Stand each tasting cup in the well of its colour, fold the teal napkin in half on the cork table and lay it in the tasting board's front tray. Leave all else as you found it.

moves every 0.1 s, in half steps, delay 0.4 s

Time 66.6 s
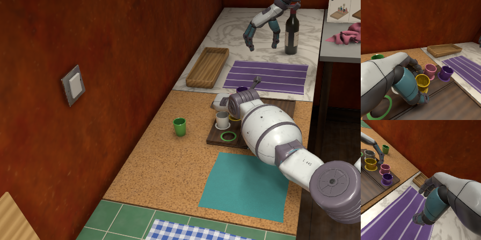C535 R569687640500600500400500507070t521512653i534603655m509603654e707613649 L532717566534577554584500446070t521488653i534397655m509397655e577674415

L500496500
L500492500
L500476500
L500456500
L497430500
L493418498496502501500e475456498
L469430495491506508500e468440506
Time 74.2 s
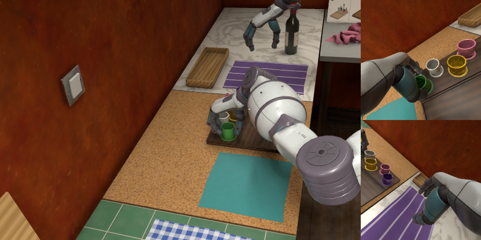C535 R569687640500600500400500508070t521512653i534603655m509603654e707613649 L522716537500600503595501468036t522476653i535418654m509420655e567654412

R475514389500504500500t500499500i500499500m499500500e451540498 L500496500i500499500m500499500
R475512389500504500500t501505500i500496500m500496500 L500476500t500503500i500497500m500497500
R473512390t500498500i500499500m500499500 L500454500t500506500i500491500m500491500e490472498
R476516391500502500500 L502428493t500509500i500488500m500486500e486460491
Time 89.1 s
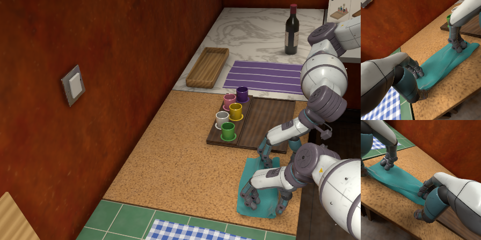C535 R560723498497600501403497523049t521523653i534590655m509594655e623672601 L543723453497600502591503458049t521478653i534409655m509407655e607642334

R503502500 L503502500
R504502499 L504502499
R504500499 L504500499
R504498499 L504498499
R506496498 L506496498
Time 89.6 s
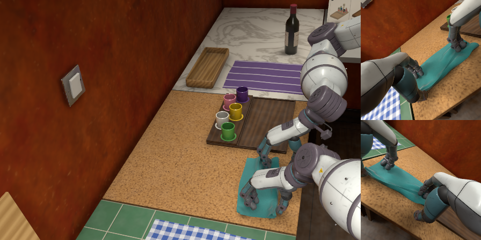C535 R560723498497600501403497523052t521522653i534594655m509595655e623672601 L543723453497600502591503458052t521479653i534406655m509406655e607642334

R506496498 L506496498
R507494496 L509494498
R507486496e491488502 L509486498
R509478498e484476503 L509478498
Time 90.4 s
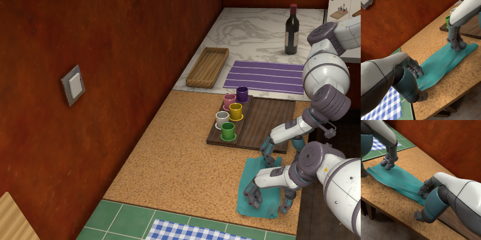C535 R562721497497600501403497523052t521522653i534594655m509595655e622671601 L545721452497600502591503458052t521479653i534406655m509406655e608641333

hold
hold
hold
R499504498499500496500
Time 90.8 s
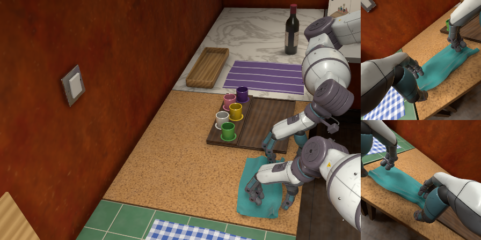C535 R563717496497600501403497523052t521522653i534594655m509595655e619666602 L546717451497600502590504458052t521479653i534406655m509406655e609639331

R497508500498500494500
R496512501496500490500
R494514502497500487500
R494516502497500487500
R496518501498500489500
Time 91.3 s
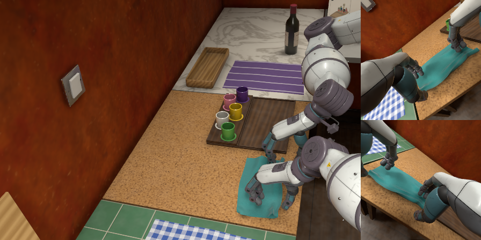C535 R563718496498600501403498523052t521522653i534594655m509595655e619666602 L546717451497600502591503458052t521479653i534406655m509406655e609639331

R498520501499500493500
R500518500
R509512498
R514504495
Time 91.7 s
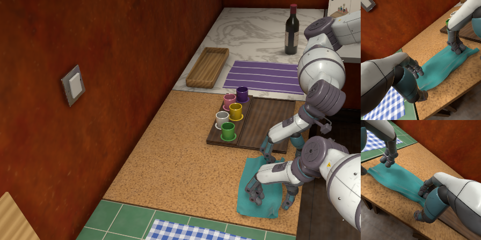C535 R563721496506600498403506523052t521522653i534594655m509595655e619666602 L546717451497600502591503458052t521479653i534406655m509406655e609639331

R522504492
R523504490
R522504492i500498500
R520504493
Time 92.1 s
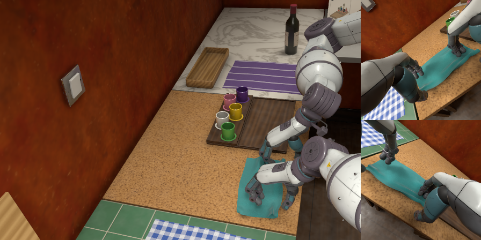C535 R563723497509600498403509523052t521522653i534595655m509595654e619667601 L546717451497600502591503458052t521479653i534406655m509406655e609639331

R514504495i500497500
hold
hold
Ri500497500
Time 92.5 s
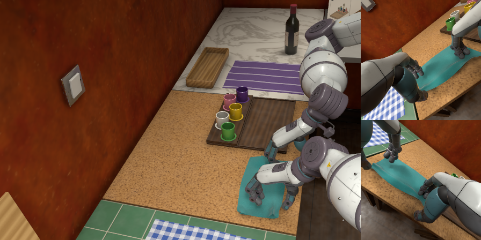C535 R567724495509600498403509523053t521522653i534596655m509595654e620668601 L546717451497600502591503458052t521479653i534406655m509406655e609639331

hold
R506504498
R512504495i500497500
R518504493
R520504493
R519504494
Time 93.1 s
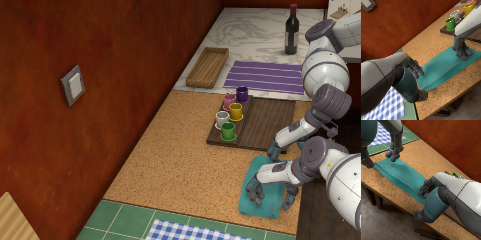C535 R569724495509600498403509523053t521522653i534595655m509595654e620668601 L546717451497600502591503458052t521479653i534406655m509406655e609639331

R516502494
R512494495i500498499m500499500
R507486496500500500500
R502478499501500507500i500500499
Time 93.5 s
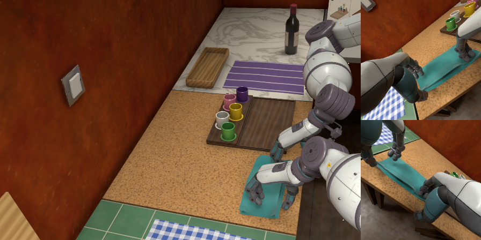C535 R571724494509600498403509523052t521522653i534594655m509595654e620669600 L546717451497600502591503458052t521479653i534406655m509406655e609639331

R503476500502500511500i500502500e486478502
R503476500502500511500i500502501e480470501
R500480500504500510500e480470501
R502490499e487482498
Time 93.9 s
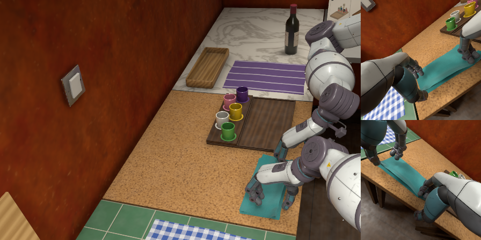C535 R574722493509600498403509523051t521522653i534592654m509594654e620669600 L546717451497600502591503458052t521479653i534406655m509406655e609639331

hold
R500500500
hold
hold
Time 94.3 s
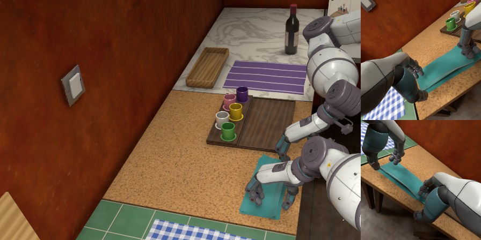C535 R574718493501600499403501523052t521522653i534594655m509594654e617664601 L546717451497600502591503458052t521479653i534406655m509406655e609639331

hold
R481514509501508504500t500503500i500496500m500497500e486480499 L510514494500508500500t500495500i500505500m500504500
R465530517502516506500t500505500i500494500m500495500e472460498 L516528488500514500500t500494500i500506500m500505500
R466540516e472458495 L512540489500512500500t500494500i500506500m500505500
R482540507t500504500i500494500m500495500e487482498 L500540497t500495500i500506500m500505500
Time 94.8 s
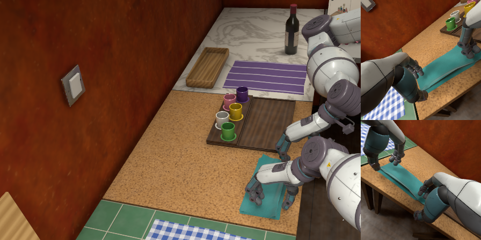C535 R574717493500600500403500523052t521522653i534594655m509594654e616663601 L546717451497600502591503458052t521479653i534406655m509406655e609639331

R493526504500502500500t500504500i500494500m500495500e497498500 L494528502t500496500i500506500m500505500
R495510504i500494500m500495500 L495512504t500496500i500507500m500505500
R493510504t500504500i500494500m500495500 L493512504i500507500m500505500
R490510504t500504500i500494500m500495500 L490512504t501495500i500507500m500505500
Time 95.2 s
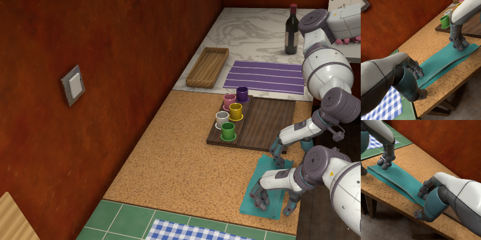C535 R568723495498600501405497530043t521526653i534588655m509589654e612658600 L549723450497600502587503451041t522473653i534412655m509411655e611639330

R488510505t500506500i500494500m500495500 L489512502t501493500i500507500m500505500
R488510505i500494500m500495500 L488512505i500507500m500505500
R488510505t501509500i500494500m500495500 L488512505t501490500i500507500m500505500
R487510506i500494499m500495500 L488512505t501488499i500507499m500505500
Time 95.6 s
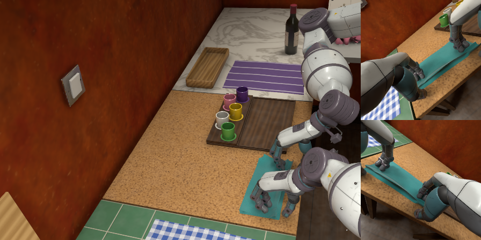C535 R568724495498600500405498530036t521526653i534581655m509583654e611657600 L548724451498600501587502451034t520474654i534420655m509417655e610640331

R487510506t501512499i500493500m500495500 L487514503t502486499i500507500m500506500
R487510506t501515499i500494500m500495500 L486514505t502484499i500507500m500506500
R487512506i500495500m500495500 L486514505i500506500m500506500
R485512508t501515499i500493500m500495500 L484514506t502481498i500506499m500506500
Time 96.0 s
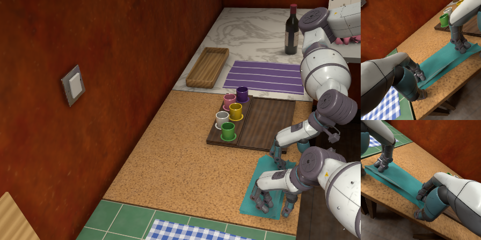C535 R567724496499600500405499530032t521523654i534574655m509577654e611656600 L547724451499600501587502451030t520477655i534429655m509423655e609641332

R485512508t501516499i500494500m500495500 L483514504t502478498m500506500
R484512506t501517498i499494499m500495500 L483514504t502478497m500506499
R485512508t501519498i499496499m500495500 L486514505t501479498m500506500
R485512508t501519498m500495500 L486514505t501480498m500505500
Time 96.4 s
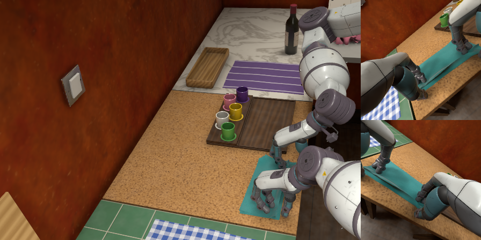C535 R565724496499600500405499530024t521525655i534567655m509571655e611656600 L546724452499600501587501451025t520479656i534436655m509430655e608641333

R485512508t501518498m500495500 L486514505m500503500
R485512508t501517498 L486514505t501479498
R484512506t501518498 L486514505t501480497
R485512508t501517498 L486516505t501478497
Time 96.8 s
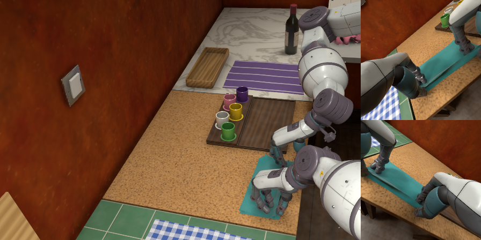C535 R564724496499600500405499530013t521530655i533561655m509565655e611656600 L545724452499600501587501451012t520471656i534439654m509437655e607641333

Rt501517498 Lt501479497
Rt501519497 L491514502t502481496i499503499m500502499
R491512505t501518495i499497499m500497498 Lt503475493i498505498m499505497
Rt502523493i499495498m500495497 Lt503473492i498507498m499507497
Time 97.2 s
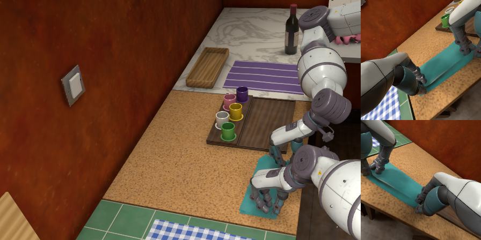C535 R563724497499600500405499530004t520536656i533561654m509561655e611655601 L544724453499600501587502451004t520464656i534439654m509440655e607641334

R491510505t502526492i498493497m499493496 L493512501i498505498m499506497
Rt502525492 L493510501
R494506502 L493508501
R495502504 L494504502
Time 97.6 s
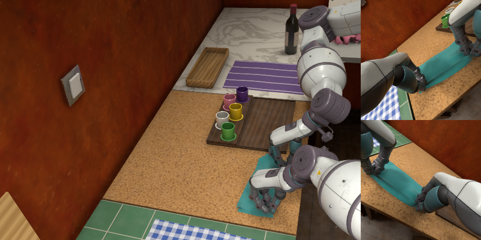C535 R562724497498600500405499530000t521543656i533560654m509561655e611655601 L543724453498600501587502451000t520457655i533442654m509440654e606642334

R495496504 L494498502
R497490503 L496490501e499490498
R500480500 L500482500
R503476500 L502476499
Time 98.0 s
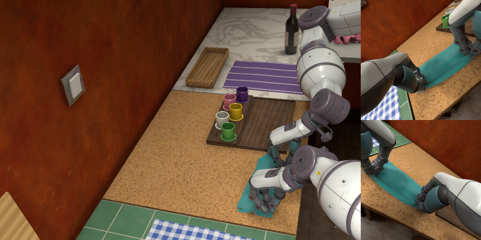C535 R562724497498600500405498531000t521544655i534560654m508561654e611655601 L543724453498600501587502451000t520456655i533442654m509440654e607642334

R503480500 L502480499
R500486500 L500484500
R500492500
hold
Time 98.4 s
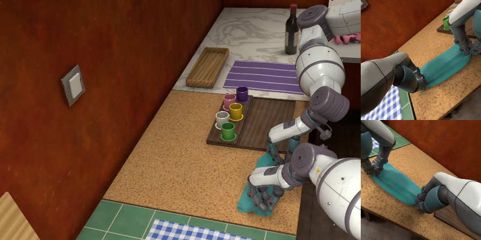C535 R561721498497600501405497531000t521545655i534560654m508561654e611654601 L542721453497600502587503451000t520455655i533442654m509440654e606640334

L499500498
hold
hold
R500502500 L500502500
